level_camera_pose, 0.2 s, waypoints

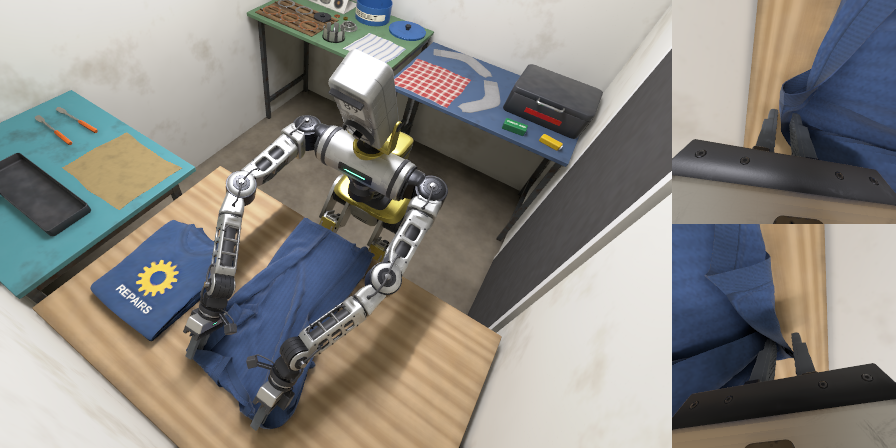R -305 1026 305, -35 72 -60, -37 -70 -62, 22. L -109 1027 139, -40 69 -60, 38 72 57, 18. Base. Camera 1841, 7 80 60, 100 -8 0
R424756326465572440463430438022 L473757285460569440538572557018 B500500500

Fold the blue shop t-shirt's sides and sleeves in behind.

R422757323463569438465428440022 L472757284460569440538572557019
